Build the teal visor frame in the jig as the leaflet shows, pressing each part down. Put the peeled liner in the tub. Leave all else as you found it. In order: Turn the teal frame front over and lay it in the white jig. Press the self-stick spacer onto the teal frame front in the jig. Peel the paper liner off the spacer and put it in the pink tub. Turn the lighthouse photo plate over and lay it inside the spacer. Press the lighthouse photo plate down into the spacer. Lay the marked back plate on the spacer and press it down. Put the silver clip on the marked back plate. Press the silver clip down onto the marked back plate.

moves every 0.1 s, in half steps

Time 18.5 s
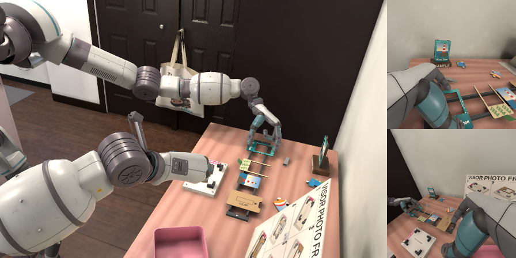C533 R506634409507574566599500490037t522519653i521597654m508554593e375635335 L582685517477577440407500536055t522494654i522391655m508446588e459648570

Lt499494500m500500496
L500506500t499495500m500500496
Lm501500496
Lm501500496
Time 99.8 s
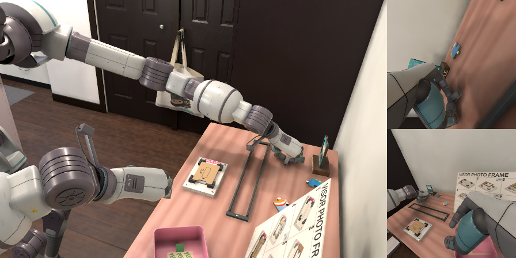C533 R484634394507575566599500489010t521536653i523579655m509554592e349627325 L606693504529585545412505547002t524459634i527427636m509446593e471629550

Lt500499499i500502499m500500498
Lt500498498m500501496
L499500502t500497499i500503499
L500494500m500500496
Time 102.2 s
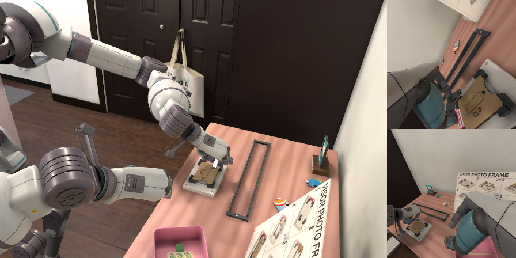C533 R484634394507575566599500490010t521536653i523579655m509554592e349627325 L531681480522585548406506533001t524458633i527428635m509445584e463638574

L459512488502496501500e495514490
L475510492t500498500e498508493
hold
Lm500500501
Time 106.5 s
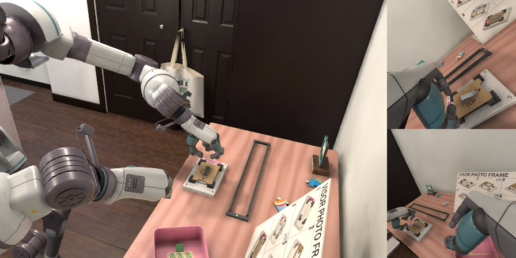C533 R484634394507574566599500489010t521536653i523579655m509554592e349627325 L523678483519598507407516532012t524465634i526419635m509446593e450643597

L495494517465508501500
L497496514471506502500e467496551
L498496510480504501500
L500500506488502502500
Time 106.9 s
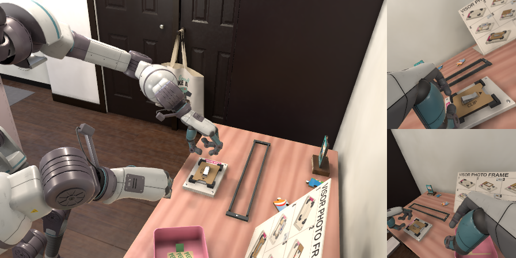C533 R484634394507575566599500489010t521536653i523579655m509554592e349627325 L522677485518597486408522532012t524465634i526419635m509446593e443643608

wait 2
L500500500
hold
Lt505497501i499496502m500500501
Lt531483502i499476510m499501518
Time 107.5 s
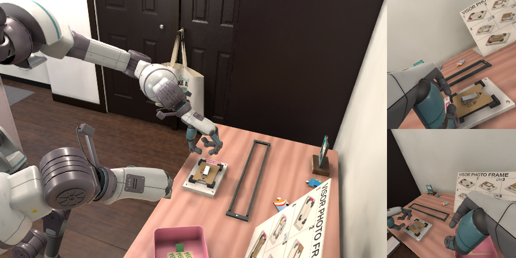C533 R484634394507575566599500489010t521536653i523579655m509554592e349627325 L522676486518597484408522532012t525464634i526418636m509446593e442643609

Lt553462493i501443508m497464555
Lt553442477i505420488m497399552
Lt527433462i512433475m499376514
Lt498444463i511464477m501410481
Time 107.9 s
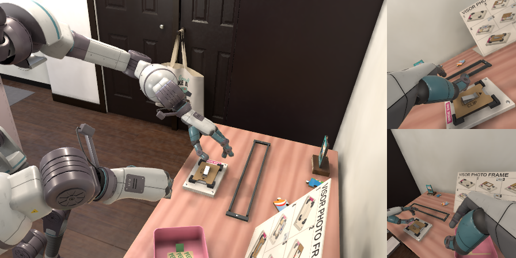C533 R484634394507575566599500489010t521536653i523579655m509554592e349627325 L522676486518597484408522532042t589407615i530336632m505353653e442643609

Lt483465476
Lt491487490i501502502m500492494
Lt495506506i493528524m499526516
Lt493526515i489569536m499585518
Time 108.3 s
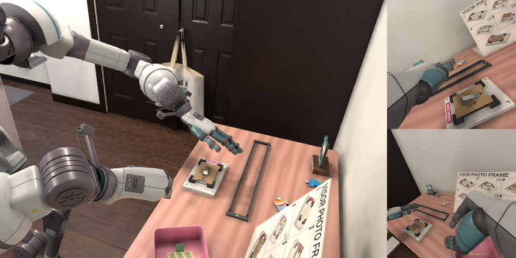C533 R484634394507575566599500489010t521536653i523579655m509554592e349627325 L522676486518597484408522532027t576375594i534332630m506324638e442643609

Lt480543516i490598526m501618477
Lt466553503i497583507m503591444
Lt465546493i502550495m502539447
Lt477528494i502519496
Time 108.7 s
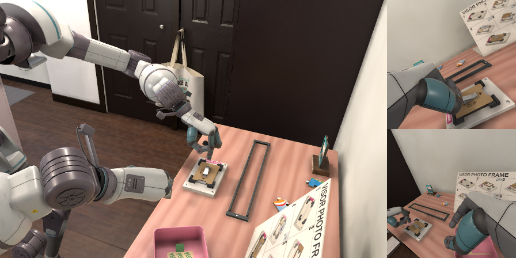C533 R484634394507575566599500489010t521536653i523579655m509554592e349627325 L522676486518597484408522532000t543431606i526435655m508445601e442643609

Lt489512495i500504499m501501492
Lt496502498
L498502493t498502498
L498504484t498502498i499498501
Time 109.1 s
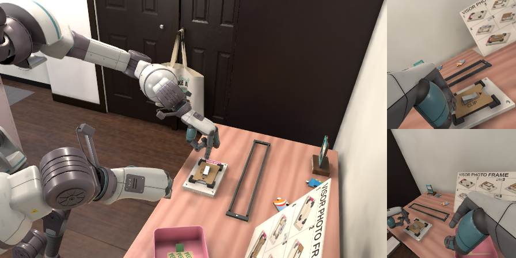C533 R484634394507575566599500489010t521536653i523579655m509554592e349627325 L522676485518597484408522532000t532444602i526439654m509446593e442643608

L493508469498498499500t498501498i500503499
L490510453499496497500i500502499
L489516446
L489522451501498498500i500501500
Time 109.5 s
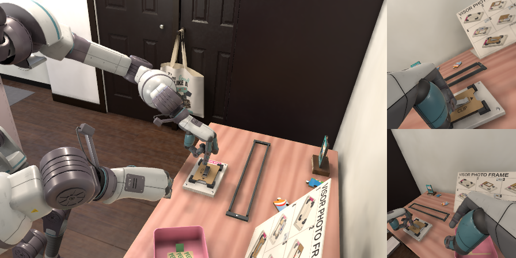C533 R484634394507575566599500489010t521536653i523579655m509554592e349627325 L520679477519597484407523530000t530445600i526441653m509446593e444648601

L492526465i500500501
L495526481e500512483
L498522495e498506495
L500520500e496506500
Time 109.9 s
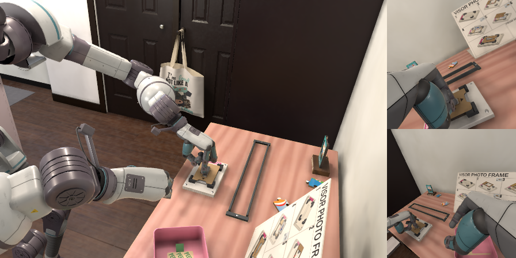C533 R484633394507575566599500490010t521536653i523579655m509554592e349627325 L520683472520597484407524530000t530446600i526440654m509446593e445651597

L499524502e494508500
L502526501e494508500
L502528501e496508499
L502528501501498503500e496508499
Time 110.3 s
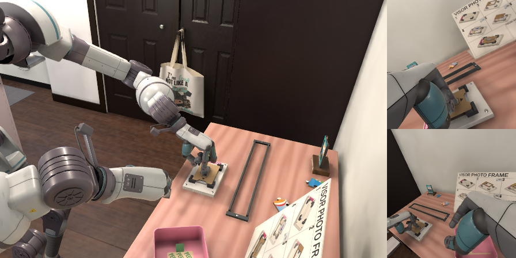C533 R483633394507575566599500489010t521536653i523579655m509554592e349627325 L519683472521596483408525530000t530446600i526440654m509446593e444651597

hold
hold
Li500501500
L501524503
L501520503
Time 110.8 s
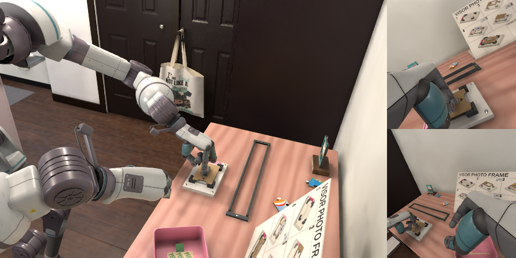C533 R483634394507575566599500489010t521536653i523579655m509554592e349627325 L519683472521596483408525529000t530446600i526439654m509446593e444651597

L501512503i500502499
L501500503
L502484512499500504500i500503499
L503468525493498506500i500501500
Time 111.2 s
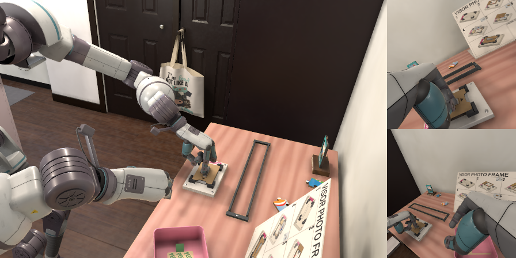C533 R484634394507575566599500489010t521536653i523579655m509554592e349627325 L519682473520597483407524529000t530445600i526441653m509446593e444651598

L505454543488498508500i500501500
L506454561482496512500i500501500e480462563
L510458579476496516500i500501500e466456581
L509462596471494519500e452452595
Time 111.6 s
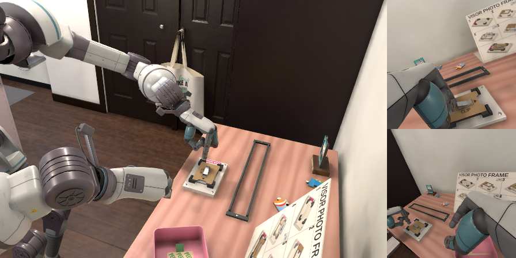C533 R484633394507574566599500489010t521536653i523579655m509554592e349627325 L520672484513595472405520524000t530446600i526440654m509446593e440644610

L509466607469494520500e441448601
L510464611466494521500e435442599
L511462610466494521500e436438591
L509468607468492522500e438438581
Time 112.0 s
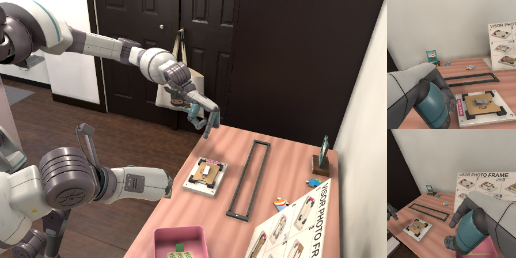C533 R484633394507574566599500489010t521536653i523579655m509554592e349627325 L521664505502587451402511516000t530446600i526441654m509446593e427632629

L508472595471494519500e444442566
L509474581474494516500e452450550
L506480561480496512500e465462535
L505490543486498509500
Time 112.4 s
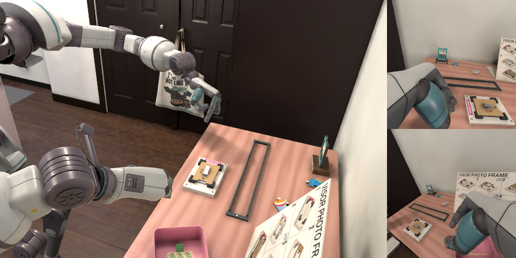C533 R484633394507575566599500489010t521536653i523579655m509554592e349627325 L523658522495577436401502510000t530446600i526441654m509446593e417622640

L502496522491500505500
L501498509
hold
hold
hold
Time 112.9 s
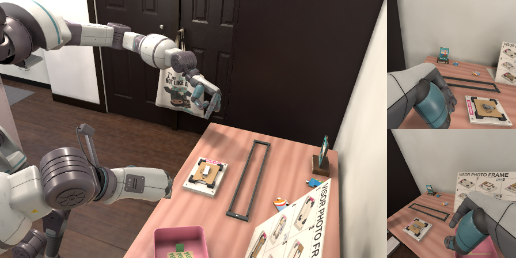C533 R484634394507575566599500489010t521536653i523579655m509554592e349627325 L523657524493574433401501510000t530446600i526441654m509446593e415620642

Lt500499503i500497501m500500501
Lt499502521i498480505m499499514
Lt495522546i497456505m498486539
Lt493557548i502442500m497451555
Lt494561529i504457497m498435544
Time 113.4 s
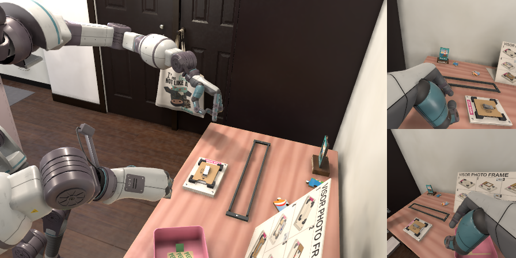C533 R484634394507575566599500489010t521536653i523579655m509554592e349627325 L523657524493574433401501510033t525467646i524398659m507430635e415620642

Lt497544506i506474495m499448519
Lt499519497i504488497m500473502
Lt499508498m500485499
hold
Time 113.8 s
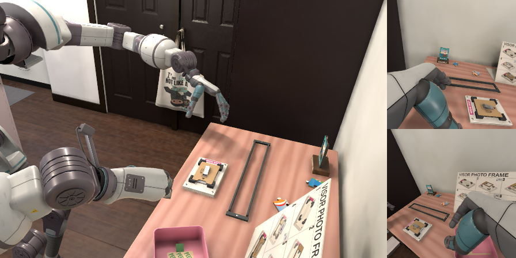C533 R484634394507575566599500489010t521536653i523579655m509554592e349627325 L523657524493574433401501510119t522512652i530371654m506375654e415620642

hold
hold
hold
hold
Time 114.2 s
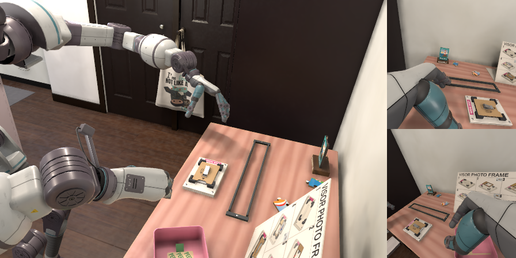C533 R484634394507575566599500489010t521536653i523579655m509554592e349627325 L523657524493574433401501510119t521514652i530370654m505370654e415620642

hold
hold
hold
hold
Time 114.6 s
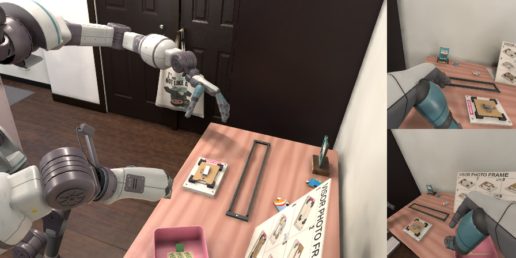C533 R484634394507575566599500489010t521536653i523579655m509554592e349627325 L523657524493574433401501510119t521514652i530370654m506370654e415620642

done
